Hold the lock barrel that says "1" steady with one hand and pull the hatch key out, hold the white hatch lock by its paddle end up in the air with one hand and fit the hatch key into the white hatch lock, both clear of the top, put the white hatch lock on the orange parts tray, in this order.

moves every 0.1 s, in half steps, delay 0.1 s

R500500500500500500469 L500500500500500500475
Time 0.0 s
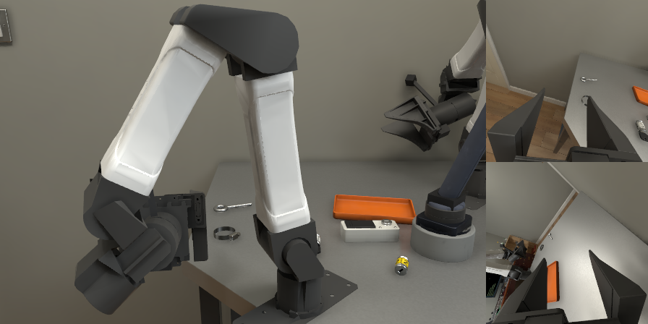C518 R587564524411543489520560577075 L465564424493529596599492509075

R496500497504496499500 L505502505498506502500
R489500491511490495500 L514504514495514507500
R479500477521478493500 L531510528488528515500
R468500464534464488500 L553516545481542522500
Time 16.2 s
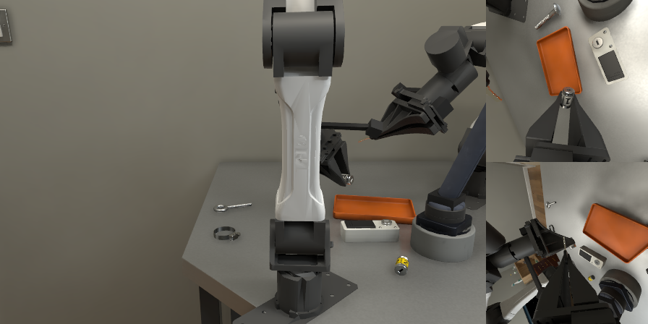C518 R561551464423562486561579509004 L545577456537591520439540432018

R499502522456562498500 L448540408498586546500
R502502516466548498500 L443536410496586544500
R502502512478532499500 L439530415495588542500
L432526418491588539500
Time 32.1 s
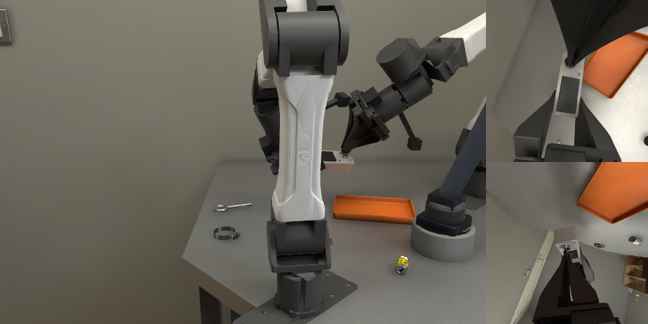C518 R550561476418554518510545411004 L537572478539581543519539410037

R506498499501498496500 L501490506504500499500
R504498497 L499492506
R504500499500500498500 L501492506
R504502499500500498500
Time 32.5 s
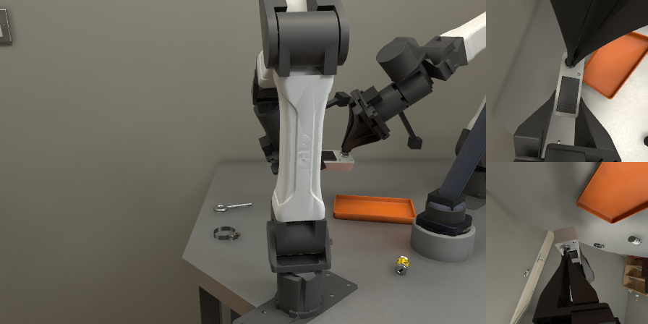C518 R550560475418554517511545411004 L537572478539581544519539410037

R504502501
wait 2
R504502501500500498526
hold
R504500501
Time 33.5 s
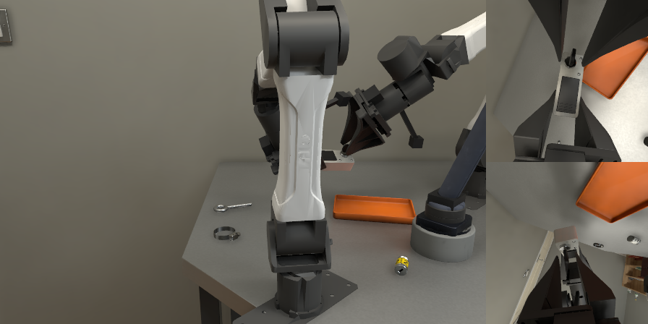C518 R550559475417554516511544411030 L537572478539581544519539410037

R560444520506512501500 L501494504
R561434560518522502500 L504500499500504498500
R556428598530530504500 L506508487494510497500
R546436611536532503500 L507530461484520496500
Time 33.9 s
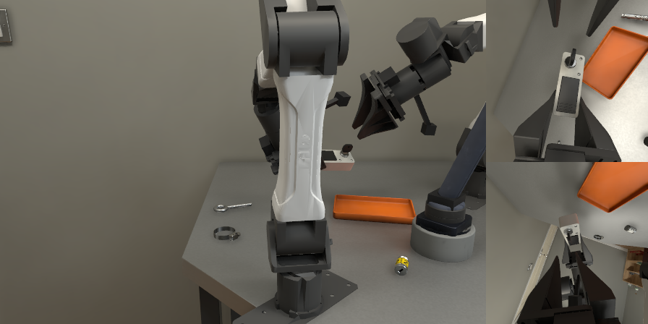C518 R557550476416550519507544411030 L537572478539581543519539410037

R537448602534530500500 L511548435471532492500
R527468572529520498500 L527546421459546487500
L551534420450554479500
L588504445447558477500
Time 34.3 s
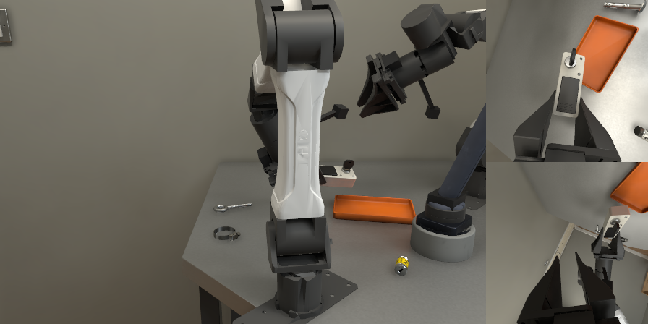C518 R561542488418545536493555417030 L537580472543586527508526404037

L617482469445554475500
L623480482448544479500
R505498509 L607492484456532482500
L573506479
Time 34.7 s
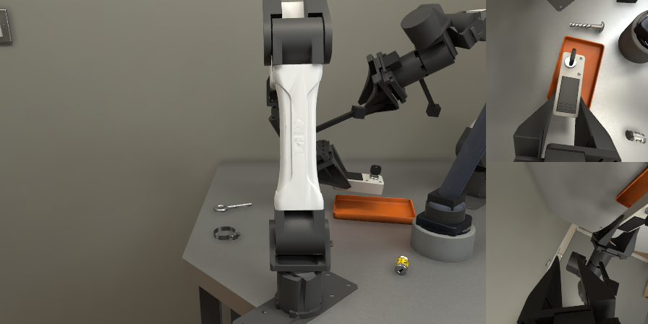C518 R562542490419545538493557418030 L552580470552585495483504402037

L539512483
L517508490
R503500504
hold
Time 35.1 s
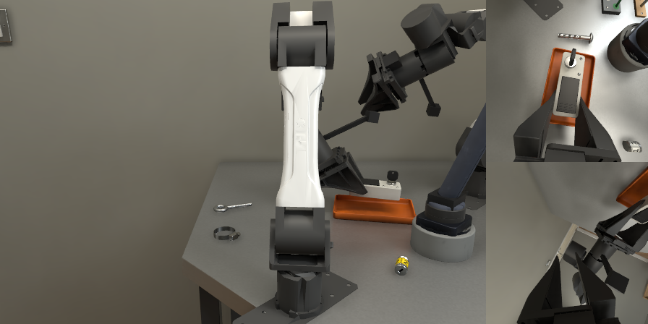C518 R562542490419545538493557418030 L558583468553583482477494403037

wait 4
L506502499499500494500
L506512499
L506528497501502492500
L506538497
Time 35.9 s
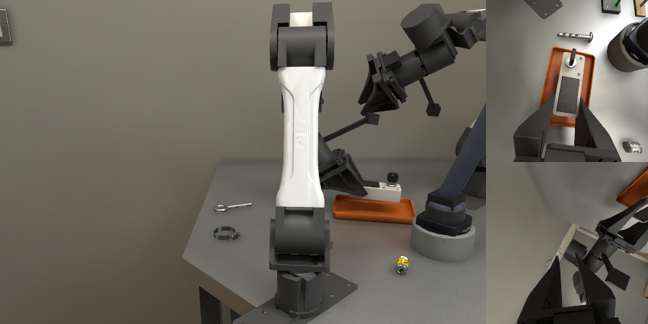C518 R562542490419545538493557418030 L558584467553583481477493403037

L506540501
L507534505505502491500
L507524509
hold
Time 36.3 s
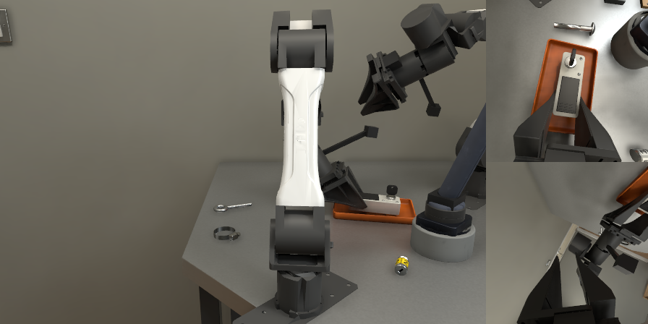C518 R562542490419545538493557418030 L558590466554582480477492403037

L505508507
hold
hold
L501504504
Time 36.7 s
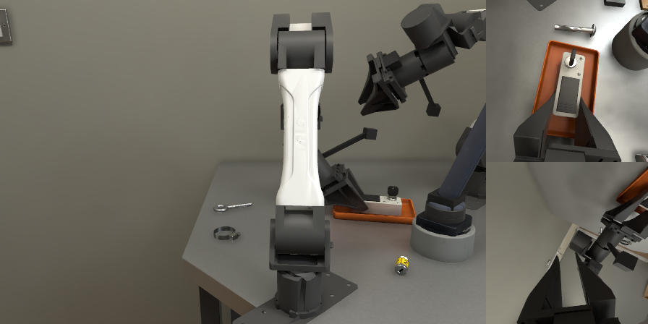C518 R562542490419545538493557418030 L559591467556580481477493403037

L501504504504502501515
hold
hold
hold
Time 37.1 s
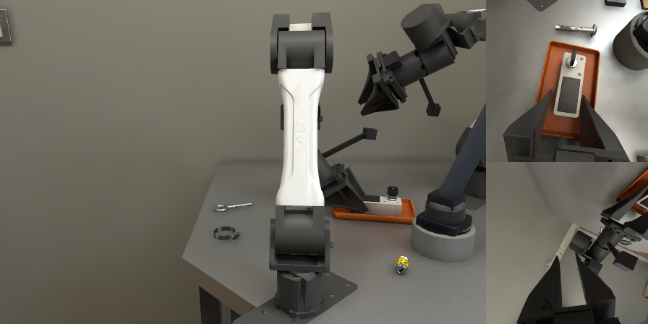C518 R562542490419545538493557418030 L559591467557580482476494403052

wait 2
L498500500
L494490501
L490476501
L482452502
L471428502
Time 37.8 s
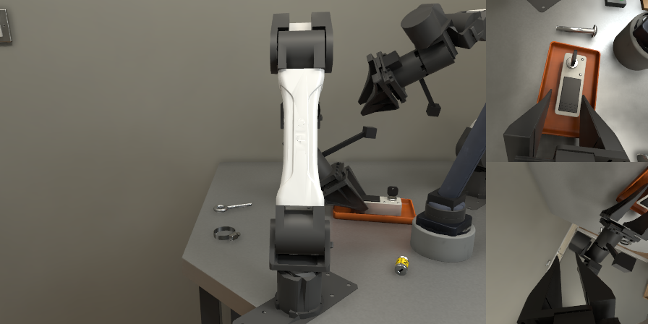C518 R562542490419545538493557418030 L558590468557580482477495403052

L464408499498502502500
L458400495
L464412485
L473432478
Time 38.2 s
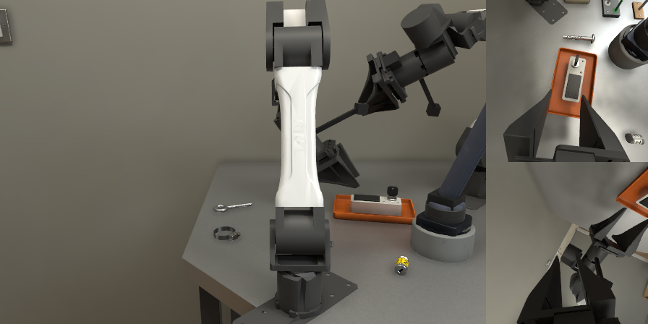C518 R562542490419545538493557418030 L554577471557581486478499402052

L483458476
hold
hold
hold
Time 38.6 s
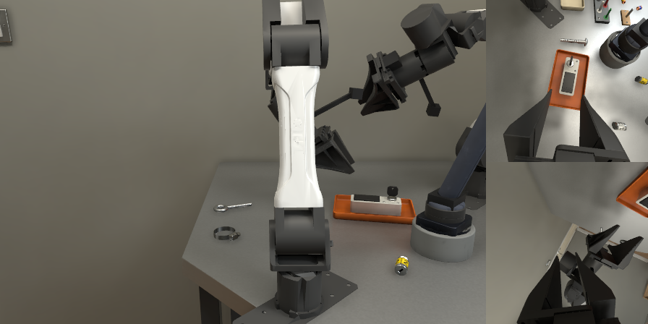C518 R562542490419545538493557418030 L551571470557580483477495403052

hold
hold
hold
hold
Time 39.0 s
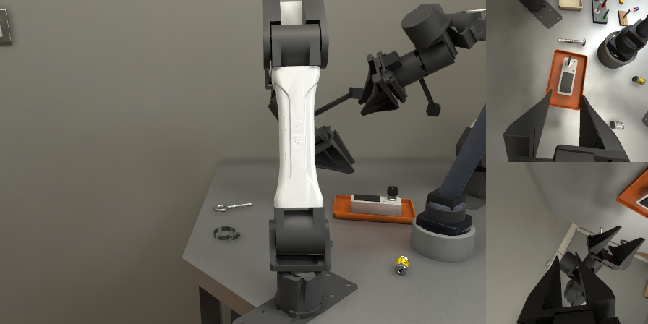C518 R562542490419545538493557418030 L551570469557580482477494403052

hold
hold
hold
hold
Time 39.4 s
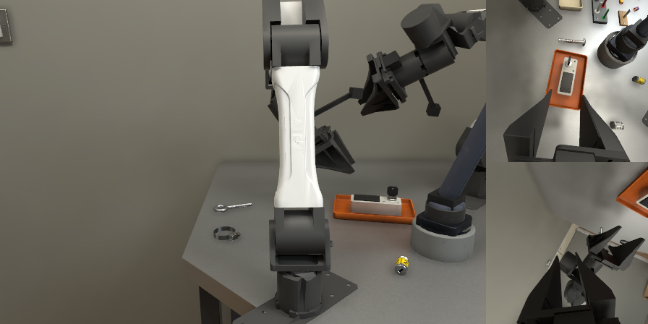C518 R562542490419545538493557418030 L551570469557580482477494403052

done
